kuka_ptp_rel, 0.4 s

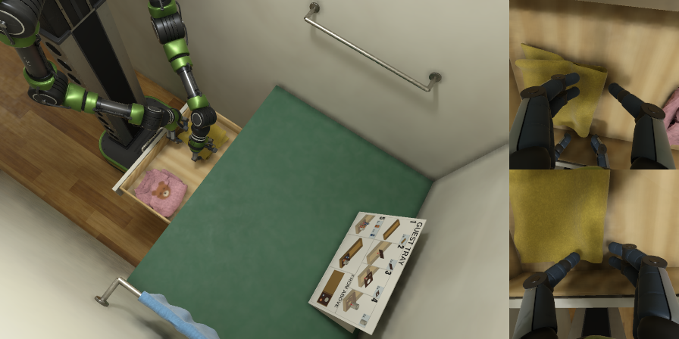R joints -28 -19 87 45 -45 88, 327 -41 753, 22 3 -97, -2 -100 -3, 41, tips 0 -30 146, 12 29 147, -12 29 147. L joints -33 13 56 34 -52 103, 456 -59 753, 7 11 -99, -1 -99 -11, 42, tips 0 30 146, 12 -29 147, -12 -29 147. Torso joints 755. Base. Camera 839 -500 2170, -10 33 -94, 85 52 9

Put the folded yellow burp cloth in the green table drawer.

R: PTP_REL {A1 -0.30, A2 1.79, A3 -5.39, A4 2.12, A5 2.59, A6 -3.22}
R: GRIP(41.1)
L: PTP_REL {A1 0.01, A2 2.84, A3 -8.43, A4 2.98, A5 4.52, A6 -4.46}
L: GRIP(42.1)
